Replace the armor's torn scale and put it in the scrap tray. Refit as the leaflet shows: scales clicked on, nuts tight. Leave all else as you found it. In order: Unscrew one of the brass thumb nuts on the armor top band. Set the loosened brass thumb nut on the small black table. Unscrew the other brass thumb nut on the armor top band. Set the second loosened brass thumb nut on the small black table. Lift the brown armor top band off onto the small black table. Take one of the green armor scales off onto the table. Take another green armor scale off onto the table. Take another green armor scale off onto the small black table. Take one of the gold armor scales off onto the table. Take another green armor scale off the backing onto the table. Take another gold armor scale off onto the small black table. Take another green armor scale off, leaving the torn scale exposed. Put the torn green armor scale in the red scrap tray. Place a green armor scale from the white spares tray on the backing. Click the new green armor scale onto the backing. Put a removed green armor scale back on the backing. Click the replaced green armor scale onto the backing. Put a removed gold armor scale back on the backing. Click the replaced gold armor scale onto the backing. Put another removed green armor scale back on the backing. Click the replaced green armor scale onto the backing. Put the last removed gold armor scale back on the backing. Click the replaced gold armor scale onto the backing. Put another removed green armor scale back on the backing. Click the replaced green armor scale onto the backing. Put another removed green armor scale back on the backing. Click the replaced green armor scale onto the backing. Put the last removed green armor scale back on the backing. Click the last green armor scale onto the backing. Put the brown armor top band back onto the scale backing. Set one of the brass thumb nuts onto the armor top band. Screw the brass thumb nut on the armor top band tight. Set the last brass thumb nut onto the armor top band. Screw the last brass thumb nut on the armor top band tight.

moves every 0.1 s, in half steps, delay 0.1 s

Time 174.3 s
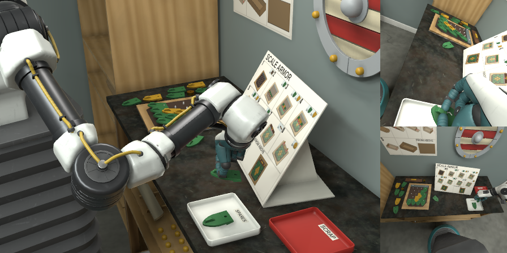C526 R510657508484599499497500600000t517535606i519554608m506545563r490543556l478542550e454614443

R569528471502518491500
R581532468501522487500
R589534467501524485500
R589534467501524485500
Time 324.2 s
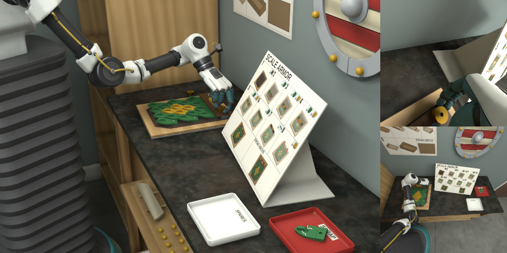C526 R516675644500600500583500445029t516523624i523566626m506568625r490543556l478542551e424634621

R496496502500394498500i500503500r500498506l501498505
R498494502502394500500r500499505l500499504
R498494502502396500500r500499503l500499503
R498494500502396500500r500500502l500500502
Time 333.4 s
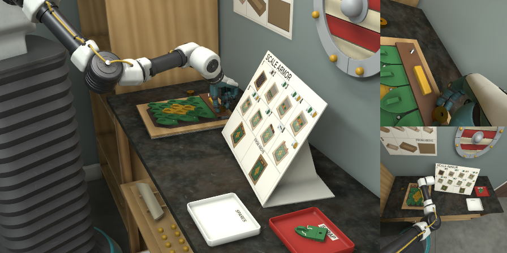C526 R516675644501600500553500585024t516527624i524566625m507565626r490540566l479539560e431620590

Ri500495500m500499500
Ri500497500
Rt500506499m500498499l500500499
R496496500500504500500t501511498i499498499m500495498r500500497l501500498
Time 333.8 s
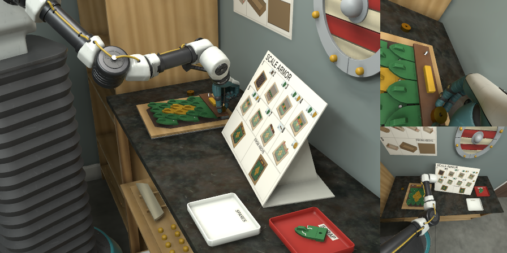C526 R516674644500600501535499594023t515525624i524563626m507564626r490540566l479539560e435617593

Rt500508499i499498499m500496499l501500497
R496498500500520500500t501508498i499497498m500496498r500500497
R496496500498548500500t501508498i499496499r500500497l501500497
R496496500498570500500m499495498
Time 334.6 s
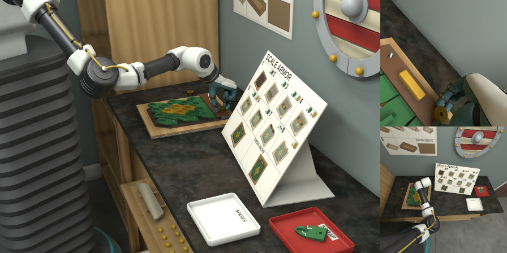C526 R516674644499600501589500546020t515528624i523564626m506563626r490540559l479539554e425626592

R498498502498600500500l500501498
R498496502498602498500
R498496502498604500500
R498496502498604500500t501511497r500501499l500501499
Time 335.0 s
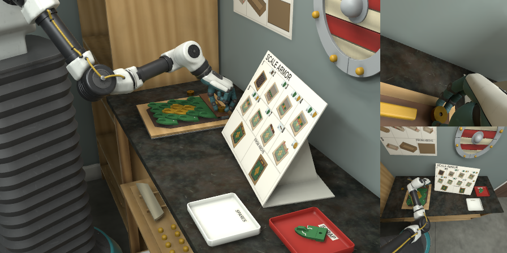C526 R516674644500600501599500486020t515528624i523564625m506562626r490541557l479540552e422633604

R498496502500604500500
R498496502498606500500
R498496502498604502500m500495498r499502499l500501500
R498496502498604502500
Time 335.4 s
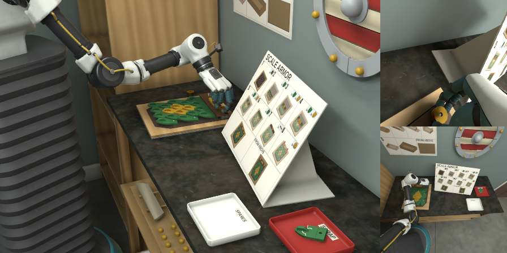C526 R516675644500600501557500418020t514528624i523563625m506562625r490542556l478541551e428631631

R496496502498586502500t501506499i500497500m500497499r500501500
R496496502498548500500t501501500i501500500m500499500r501499500l500499500
R496496502500500500500t501498500i500502500m500502500
R496496502500450500500t501496500i500504500m500504500r500499500
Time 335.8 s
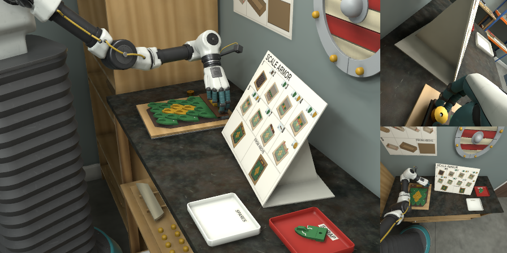C526 R516675644501600500522500402021t513527624i524563625m506563626r490543556l478542551e434623641

R498496500500414502500t501495500i499505500m500504500
R496496500500398500500t500497500
R496496500500394500500m500504500r500500501l501500501
R496498500500394500500t500501500i500501500r500499502l500500503
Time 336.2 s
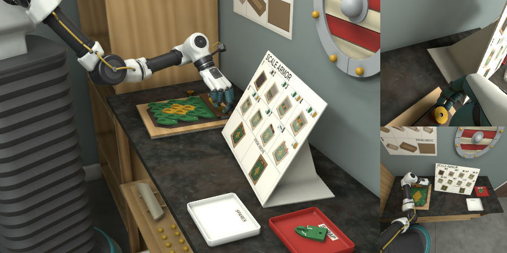C526 R516675644500600500579500438031t514523624i523569625m506568626r490542556l478541551e424634623

R498496500500396500500r500499506l500499503
R498496502502394500500r500499505l501498506
R498496502502394500500l500500503
R498496500502398500500r500500502l500500503
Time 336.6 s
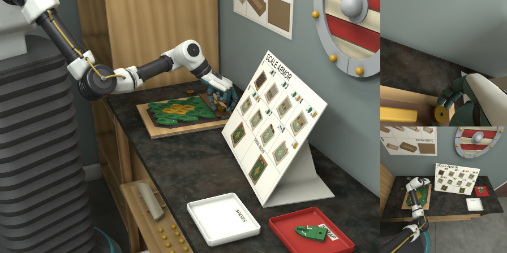C526 R516675644500600500600500498031t514523624i523569625m506570626r490541562l479539556e422633607

R498496500502402500500r500500502l500500502
R498496500502408500500l500500502
R500496502502416500500t501502500i501499500m500498499r500500503l501499502
R500496500502420500500t500505500i501495500m500494499
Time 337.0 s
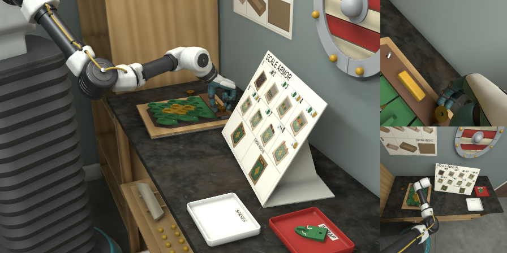C526 R516675644500600499579500561031t515524624i523569625m506570626r490541564l478540558e426624591

R500496500502422502500t500505500i500495500
R500496500500426502500t500505500i500495500m500495500
R500494502502452500500t500500499i500494500m501496500
Rt500503499i500498499m501500500
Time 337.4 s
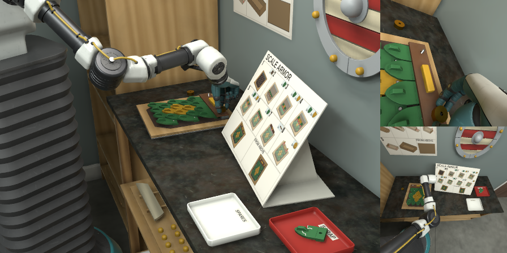C526 R516675644500600500538500593022t515527625i524565626m506564625r490541566l479539560e434618592

Rt500508498i499497499m500499499r500500499l500501498
R496496500500504502500t501513497i499496498m500498498r500500497l501500497
Rm499497498
R498496500500508500500i499494498m500496498r500500497l501500497
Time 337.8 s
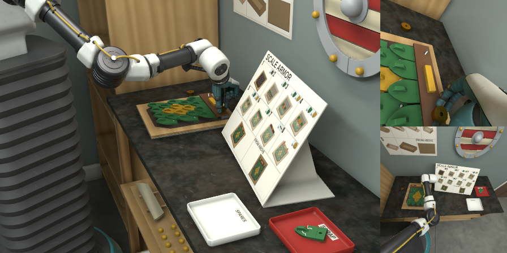C526 R516675644500600500536500593020t515529624i524564625m506564625r491541564l479539557e435617593

R498496502500530500500m500496499r499500497
R498494502500558500500l500500498
R496494502500574500500r500500497l500500498
R496496502500580498500
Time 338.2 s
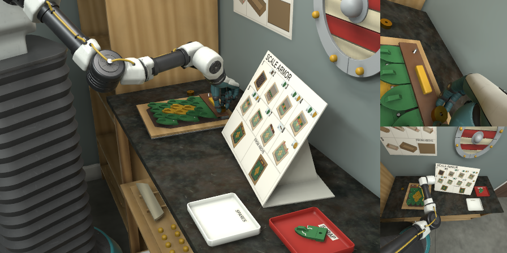C526 R516675644499600500565500576020t514529624i524564625m506564625r490540560l479539554e430620589

R498496502500582498500t503511498r500501497l500501498
R498496502500590500500
R498496502498598500500
R498496502498602500500r500501498l500501499
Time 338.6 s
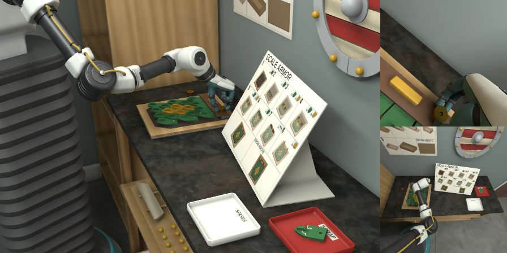C526 R516675644500600501595500532020t514529624i524564625m506564625r490541558l479540553e424627593

R498496502498604500500
R498496502498606500500
R500496502498604500500t503511497r499501499l500501499
R500496502498604500500
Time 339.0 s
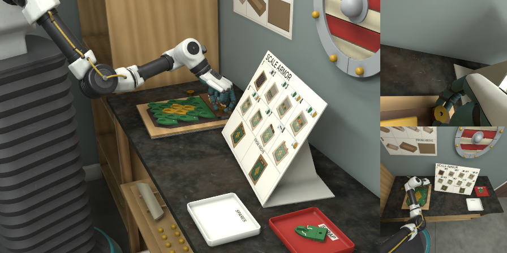C526 R516675644500600501588500453020t514529624i524564625m506564625r490542556l478541551e422635617

R498496502498604502500
R498496502498604502500
R498496502498600502500
R498494502498572500500
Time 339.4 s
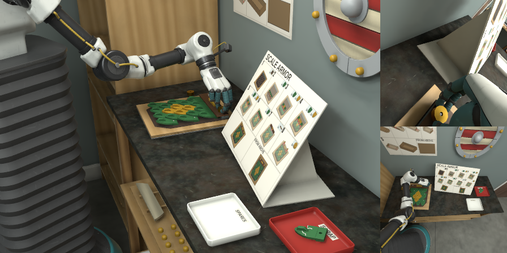C526 R516675644500600501543501410020t514529624i524564625m506563625r489542556l478542551e429630633

hold
R496494500500508500500t505511497r500501500
hold
hold
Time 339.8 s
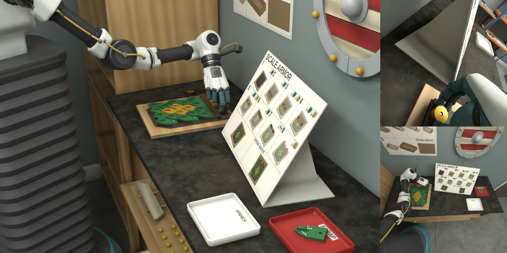C526 R516675644501600500522500402020t514529624i524564625m506564625r490543556l478542551e434624641

R498496500500502502500t502507498i499496499m500497499
R498496500500496500500t500501500i500499500m500499500
R498496500500464500500t499498500i500502500m500502500
R498496500500426500500t500496500i500504500m500504500
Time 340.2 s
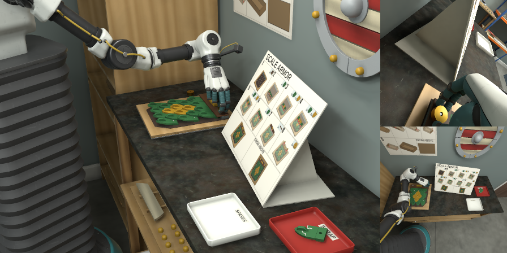C526 R516675644500600500524500403021t514528624i524565625m506564625r490543556l478542551e434623641

R498496500500402500500t500496500i500504500m500505500
R496496500500394500500
R496496500500392500500r500498503l500499501
R496498500500390500500t501499500r500499504l501498505
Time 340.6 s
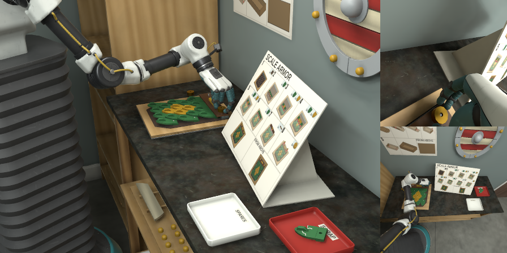C526 R516675644500600500585500448030t514524624i524569625m506569625r490543556l478542551e423634620

R496498500502390500500r500499504l500499504
R496498500502390500500i500501500r500499506l501498504
R498496500502394500500l501498503
R498496500502402500500r500499504l501499503
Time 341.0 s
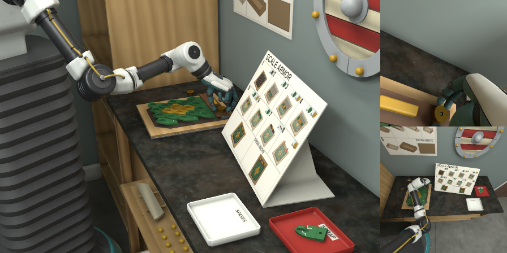C526 R516675644500600499598500521031t515524624i524570625m506569625r490541563l479539556e423630598

R498496502502408500500t500505500i500495500m500495500r500500503l500500503
R498496502502414500500r500500502
R500496500502422500500t500505500i500495500
R500496500502446500500t500504500i500494500m500495500
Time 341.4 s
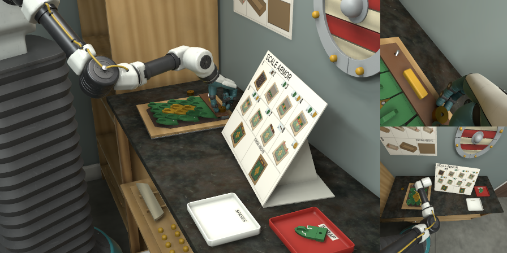C526 R516675644501600499568500574023t515527625i524565625m506565625r490541566l478539559e429621590

Rt499500500i500495500m500501500
R498498500502498502500t499502500i500499500m500499500
Rt500507498i499498499m500498499
R498498500500504500500t501512497i499496498m500495498r500500497l501501498
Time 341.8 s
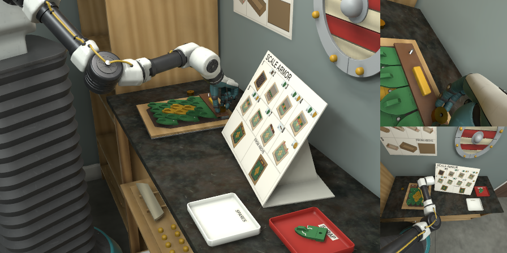C526 R516675644500600500560499580023t515526625i524563626m506565625r490541566l478539559e430620590

R498496500500506500500t501514496i499494498m500494498
R498496500500526500500t501512497r500500497l501501497
R500496500500554500500r500500497
R498496502500574500500l500500498
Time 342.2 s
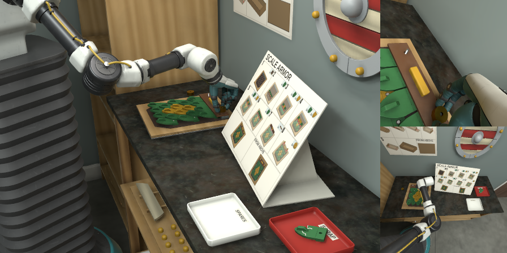C526 R516675644500600500570500572020t516528624i524563625m506564625r490541563l479540557e429620589

R498496502500584500500r500500497l500500498
R498496502500592500500
R498496500498600500500r500501497l500501498
R500496500498604500500
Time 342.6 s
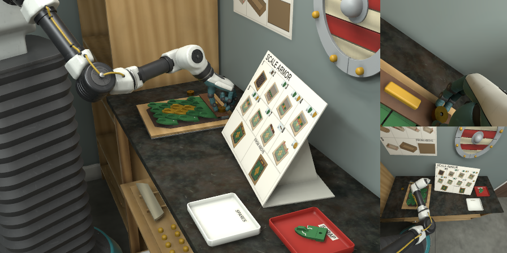C526 R516675644500600501600500510020t515528624i524563625m507564625r490541560l478540554e422631600

R498496500498606500500r500501497l500501498
R498496500498606500500
R498496500498608500500
R498496500500606500500r500501499l500501498
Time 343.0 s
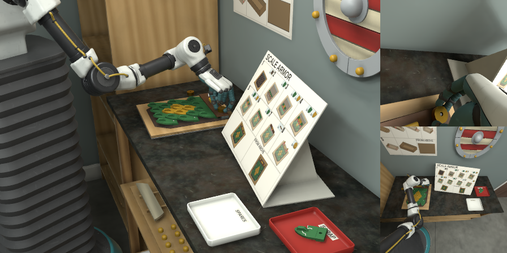C526 R516675644500600501579500439020t515528624i524563625m507564625r490542557l478541552e424634622

R498496500500604500500
R498496500500602502500t501511497l500500499
R496496500498574502500t501505499i499498499m500498499l500500501
R496496500498536500500t500499500i500501500m500501500r500499500l500499501
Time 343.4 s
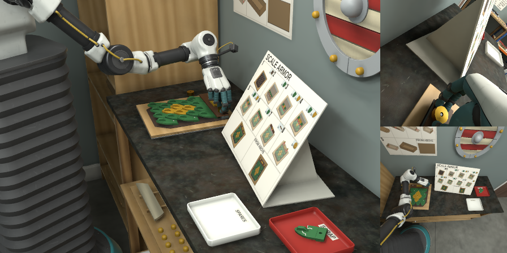C526 R516675644500600500525500403020t515528624i524563625m507564625r490542556l478542551e434624640

R496496500500482500500t501497500i500503500m500502500
R496496500500436500500t500495500i500505500m500504500
R496496498500408500500m500504500
R496496498500396498500
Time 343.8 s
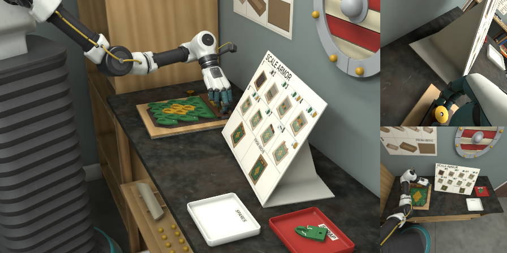C526 R516675644500600500547500412028t515524624i524567625m507568625r490541556l478541552e431627636

R498496500502390498500i500502500r500499502l500500503
R498496500500390500500t500501500r500499506l501499503
R498496502500390500500t500501500r500500505
R498496502502390500500r500500503l501498503
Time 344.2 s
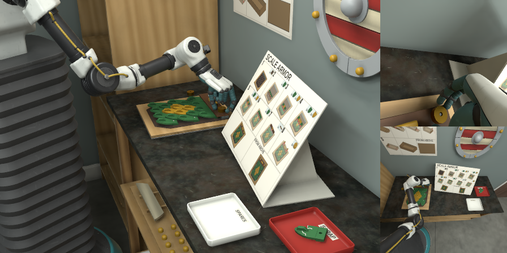C526 R516675644500600499595500468031t515523624i524569625m507570626r490540560l478540554e422635616

R498496502502392500500r500500502l501499503
R498496500502398500500r500500502l501499503
R498496500502406500500t500505500i500495500m500495500r500500504l500500503
R500496500504414500500
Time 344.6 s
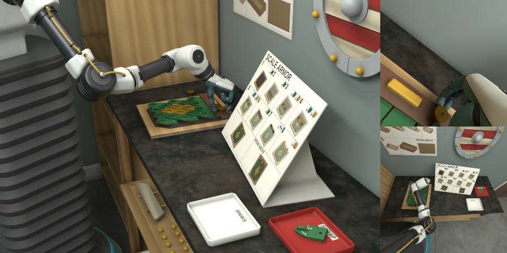C526 R516675644500600499591501541031t515524624i524570625m506570625r490541563l479539557e424628596

R500496502504420500500t500505500i500495500m500494500
R500496502502436500500t500505500i500495500m500500499
R498496502502466500500t499500500i500495500
R498496500502492500500i500495500
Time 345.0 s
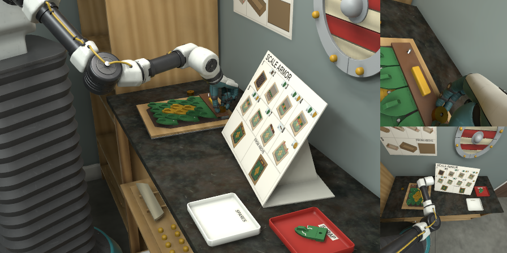C526 R516675644500600500560500580021t516528625i524563626m506566625r490541566l478539559e430620590

Rt499505499i499499500m500497500
R500496500500504500500t500510497i499498498m500495499r500500498l501500499
R500496500500506500500t500509498i499498499r500500497l501500497
R500496500500518500500i499497499
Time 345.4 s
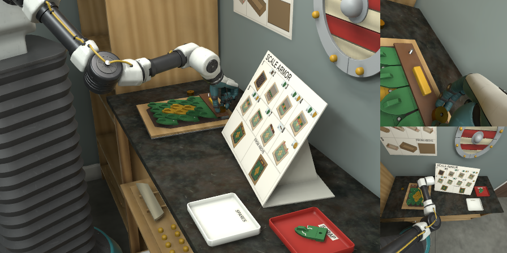C526 R516675644500600500561500579020t516529625i524563625m507565625r490541565l479539559e430620590

R500496500500544500500t500509498i499496499m499496499r500500497
R498496500500568500500t500511497i499495498m499495498r500500497l501500498
R498496502500584500500t500512497i499494498l501501498
R500496502500592500500m500494498r500500497l500501498
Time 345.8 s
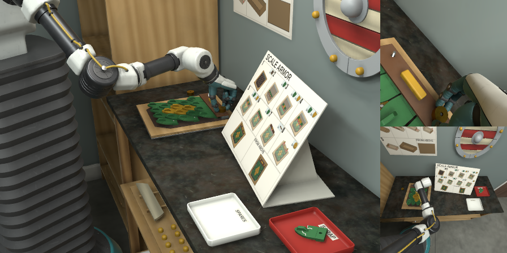C526 R516675644500600501584500554020t516529624i524563625m506565625r490540561l479539555e427623590

R500496500498598500500l500500498
R500496500498604500500r500500497l500500498
R498496500498606500500
R498496500498606500500
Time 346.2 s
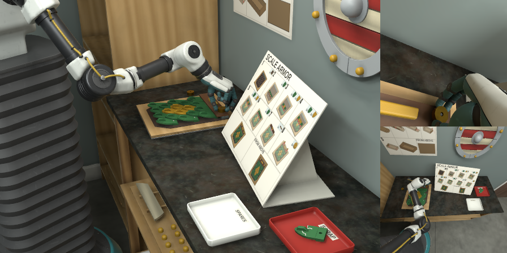C526 R516675644499600501598501478019t516529624i524563625m506565625r491540558l479540553e422634609

R498496500498606500500r499501499l500501499
R498496498498606500500
R498496498498606500500
R496496500498606500500t501512497r500501499l500501499
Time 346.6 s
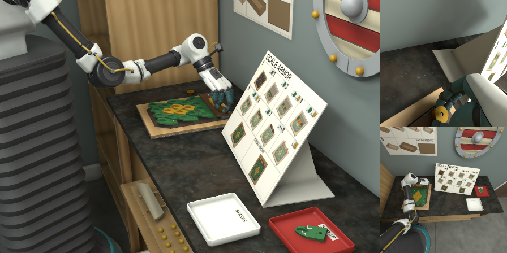C526 R516675644500600501564501423019t516529625i524562625m506564625r490541557l479541552e425633626

R496496500498584500500
R496496500500544500500
R494496498500514500500t502511497r500501499
hold
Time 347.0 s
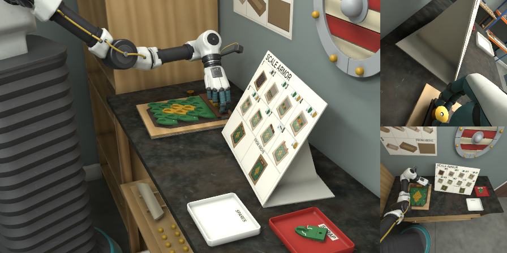C526 R516675644500600500522500402019t515530624i524563625m506565625r490542556l478542551e434623641

hold
R496496500500500500500t500509498i499496499m500496499
R496496500500494500500t500504499i500498499m500498499
R496496500500462500500t500499500i500501500m500501500
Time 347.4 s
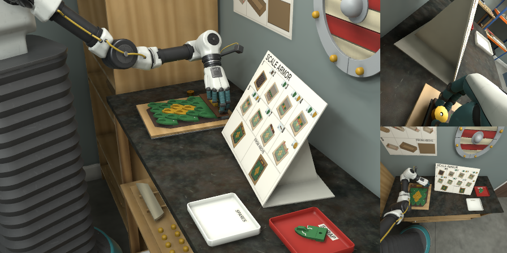C526 R516675644500600500521500402019t517529625i524563625m506565625r490542556l478542551e434623641

R496496500500426500500t500497500i500503500m500503500
R496496498500404500500t499495500i500504500m500505500
R498498498500396500500t498495500i500505500m500505500r500499502l500499501
R498496500502394498500m500502500r500498506l500498505
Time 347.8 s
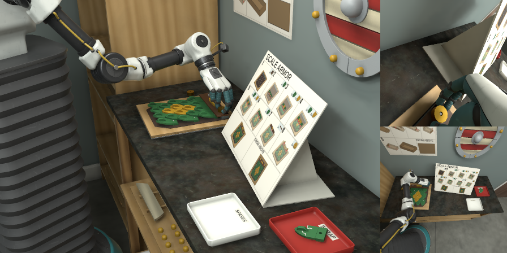C526 R516675644500600500566500425027t517525625i524567625m506568625r490542556l478542551e427631631

R498496502502394498500t498498500r500499505l500499504
R498496502502396500500i499501500r500499503l500499503
R498496502500394500500t499500500r500500502l501498503
R498496502502396498500r500500502
